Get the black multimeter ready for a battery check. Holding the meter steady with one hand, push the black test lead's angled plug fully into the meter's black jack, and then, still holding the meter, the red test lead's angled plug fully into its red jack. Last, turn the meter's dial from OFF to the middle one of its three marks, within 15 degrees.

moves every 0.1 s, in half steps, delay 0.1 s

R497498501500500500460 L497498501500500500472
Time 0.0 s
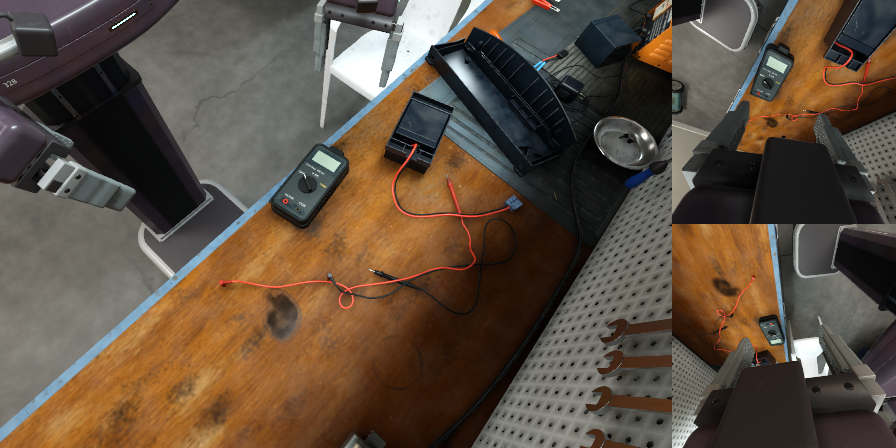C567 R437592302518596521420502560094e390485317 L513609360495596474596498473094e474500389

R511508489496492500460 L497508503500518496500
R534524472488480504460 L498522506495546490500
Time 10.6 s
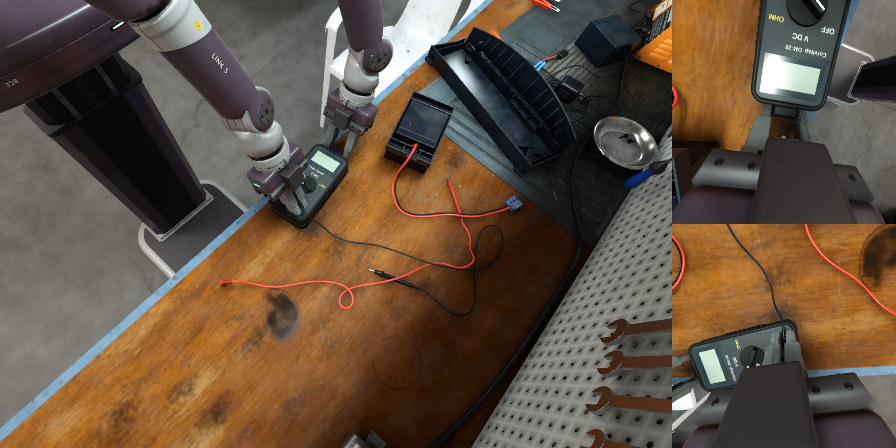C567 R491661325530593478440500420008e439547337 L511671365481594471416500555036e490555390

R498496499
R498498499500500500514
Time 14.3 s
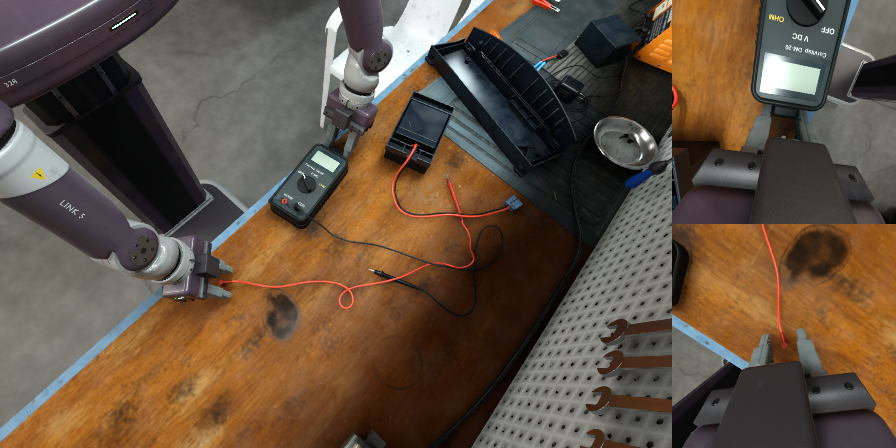C567 R459668289534594501504500400036e413552305 L511671365481594471416500555036e491555390

hold
hold
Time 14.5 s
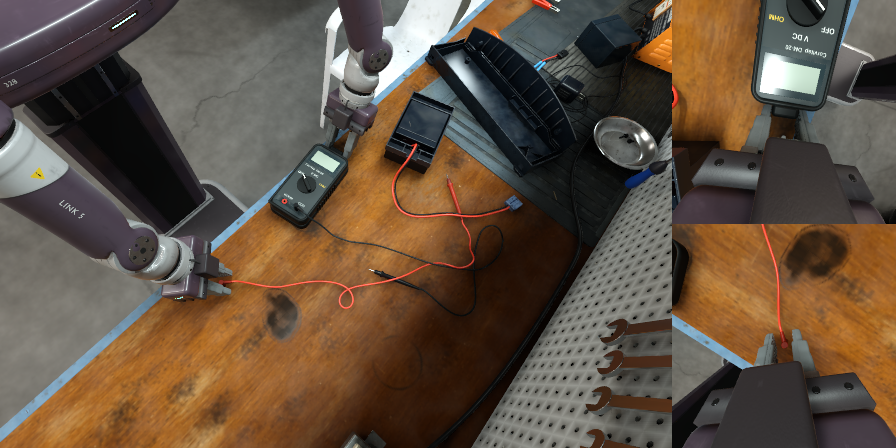C567 R458668289534594501504500400008e412552305 L511671365481594471416500555036e491555390

hold
R501486503502506501500
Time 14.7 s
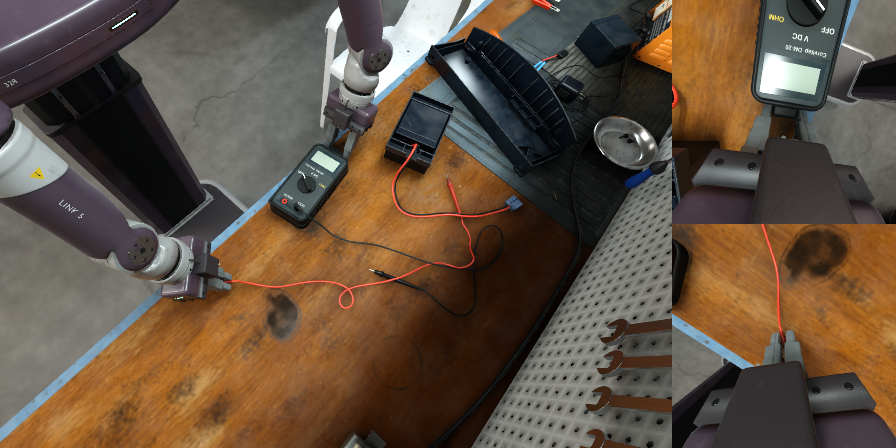C567 R458668289534594501504500400008e412552305 L511671365481594471416500555036e491555390

R504464506501518503500
R505446508500530504500
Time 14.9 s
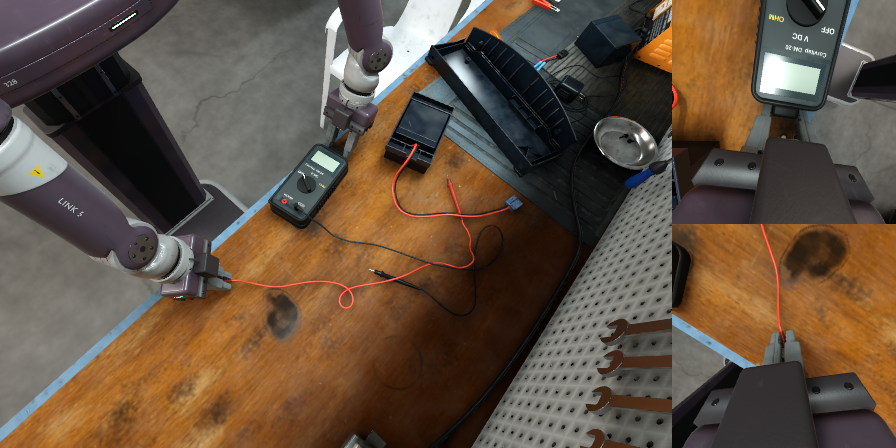C567 R459665289534594500498500400008e413549306 L511671365481594471416500555036e491555390

R506438513500536504500
R508442518502536505500
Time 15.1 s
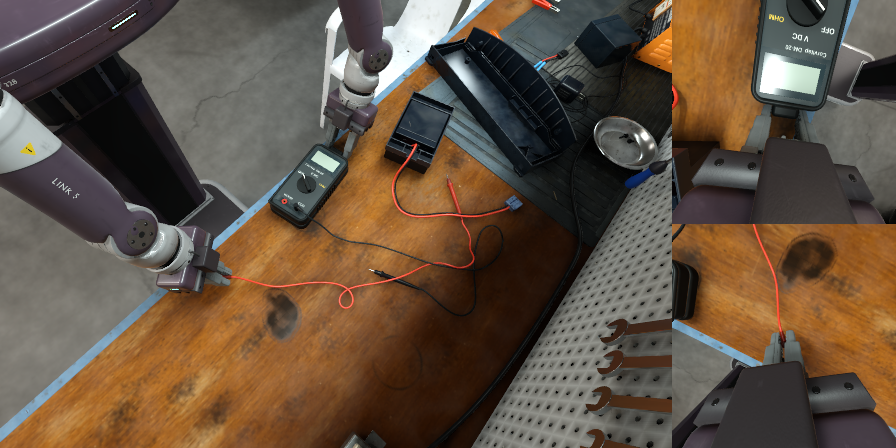C567 R460659290532595495485500401008e415542308 L511671365481594471416500555036e491555390

R512450524502536505500
R516462530501536503500
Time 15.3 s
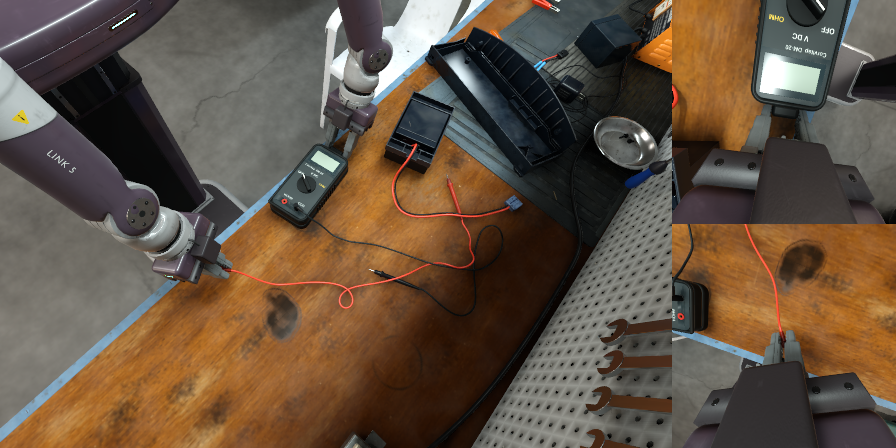C567 R461654293530595492473501404008e417536310 L511671365481594471416500555036e491555390

R522472538499536502500
R525484546499536502500
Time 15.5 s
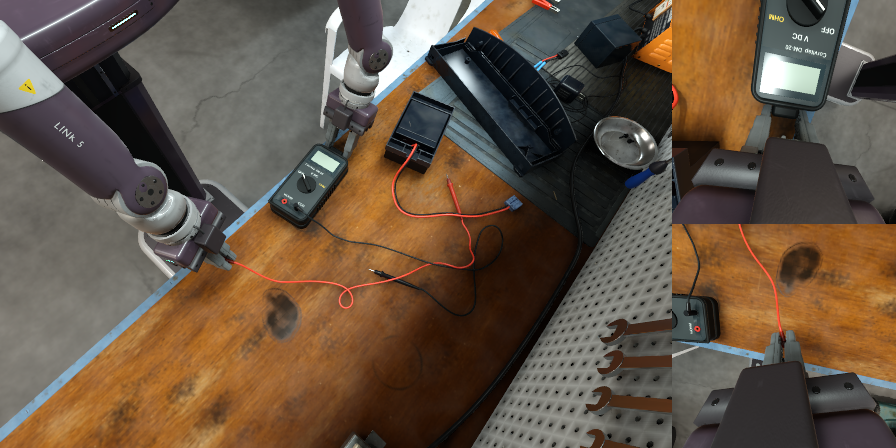C567 R464651297528595488461500408008e420533314 L511671365481594471416500555036e491555390

R529492554499538502500
R530498556500538500500
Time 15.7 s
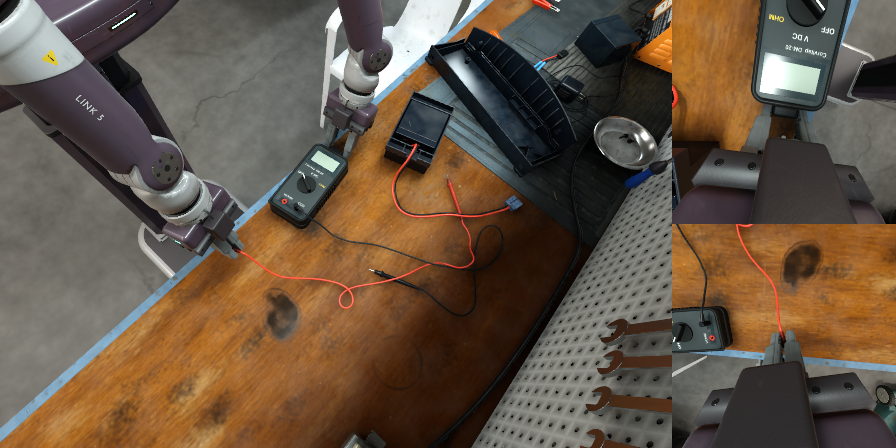C567 R467650302525596484448500414008e424532319 L511671365481594471416500555036e491555390

R532498557499536497500
R532498555499534497500
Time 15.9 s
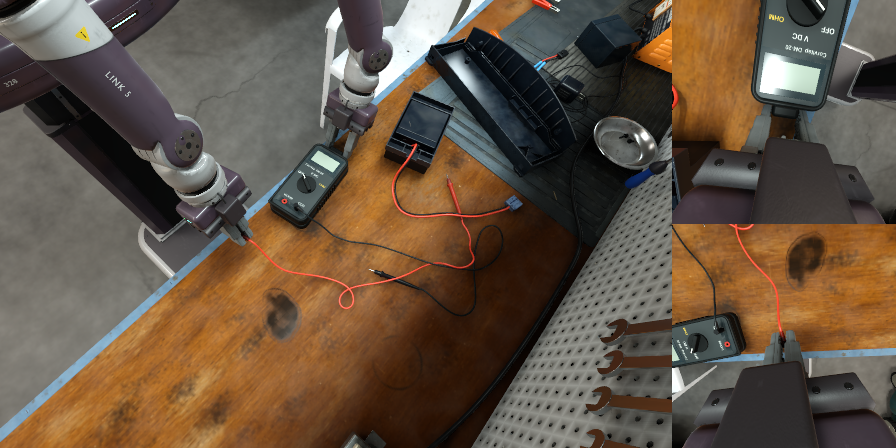C567 R470650308523595481437499422008e427532324 L511671365481594471416500555036e491555390

R531498553499536497500
R530498555497536497500
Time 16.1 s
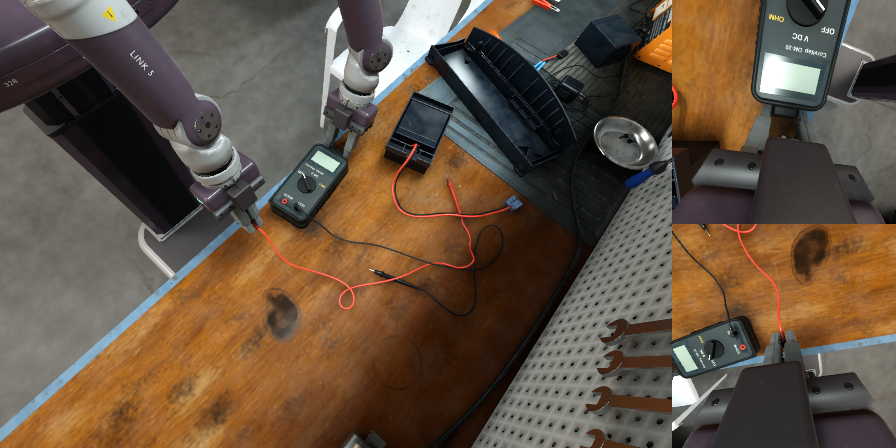C567 R474650314521595477428499431008e430533329 L511671365481594471416500555036e491555390

R532498555497536497500
R530502555497530497500
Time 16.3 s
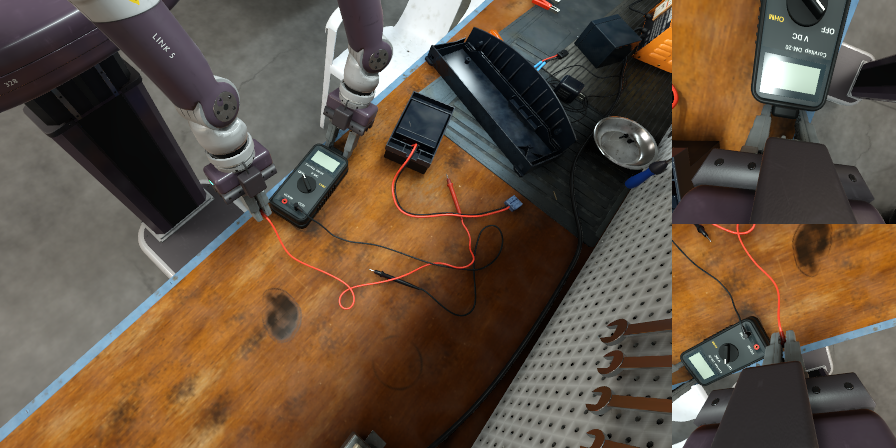C567 R478650320518595473419499442008e433535335 L511671365481594471416500555036e491555390

R529512552500524496500
R525520546499516497500
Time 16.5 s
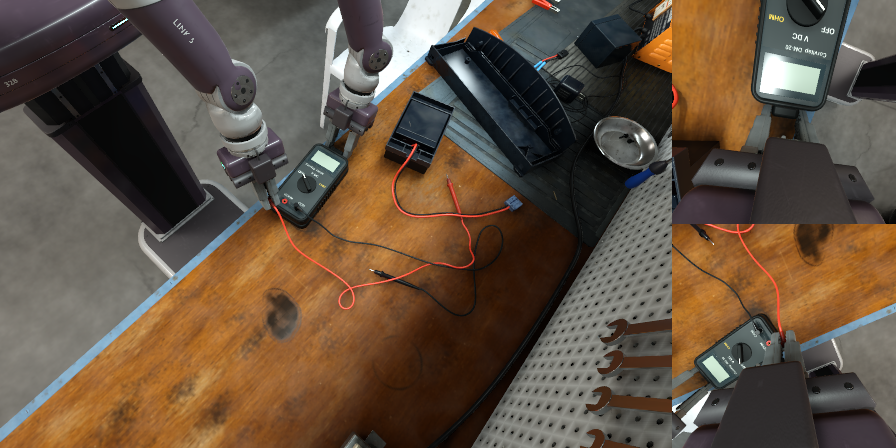C567 R481651325517594471414500449008e435537339 L511671365481594471416500555036e490555390

R520526536
R513520522
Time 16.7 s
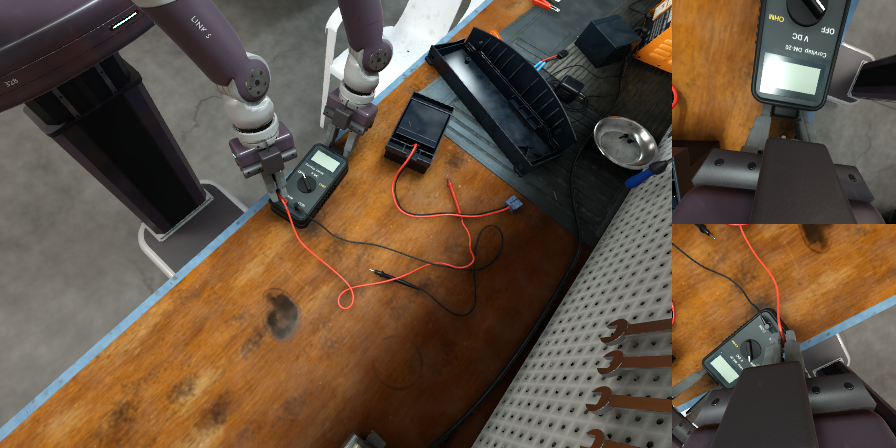C567 R483654329516594470412499452008e437541342 L511671365481594471416500555036e490555389

R505510510
hold
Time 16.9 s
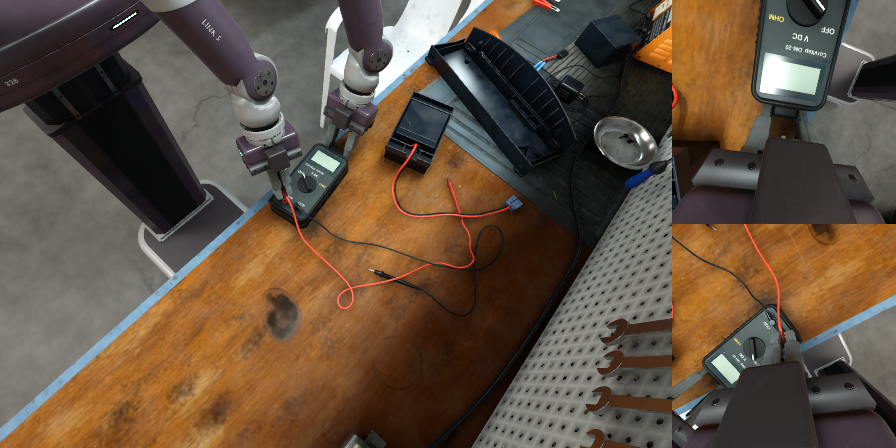C567 R484655331516594470412500452008e437543343 L511671365481594471416500555036e490555390

hold
hold
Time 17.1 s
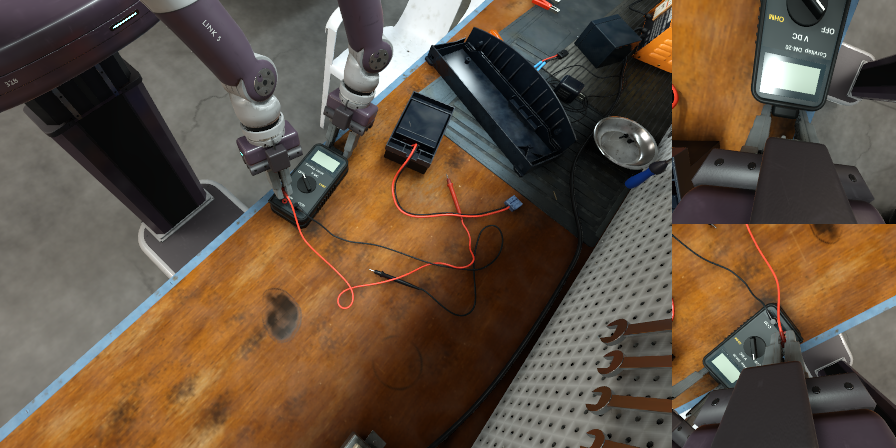C567 R484655331516594470412500452008e437543343 L511671365481594471416500555036e490555390

R497506501
R501514503
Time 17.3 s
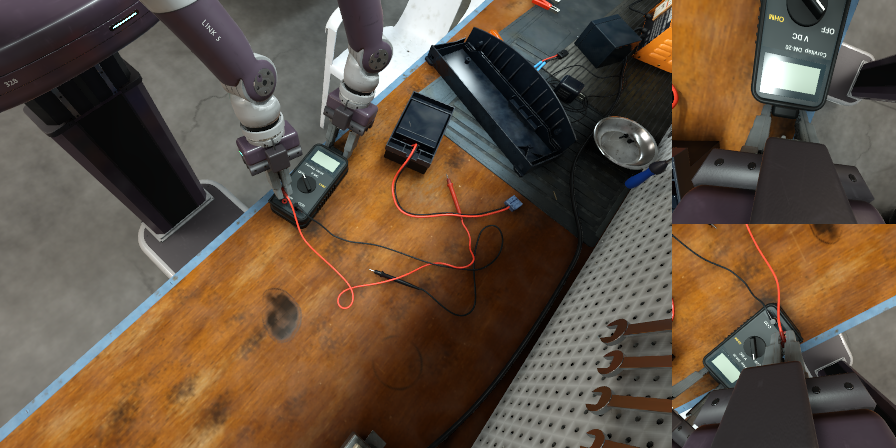C567 R484656331516594470412500452008e437543343 L511671365481594471416500555036e490555390

R503514499
R501510496
